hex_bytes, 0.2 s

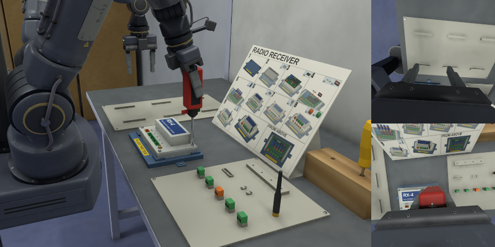R 24 252 879, 29 95 12, 38 0 -93, 42. L -158 277 1224, 0 100 0, 93 0 37, 72. Base. Camera 443, 0 37 93, 100 0 0

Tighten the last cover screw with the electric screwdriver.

8007F8808800800800B5B800800800800800800589800800800
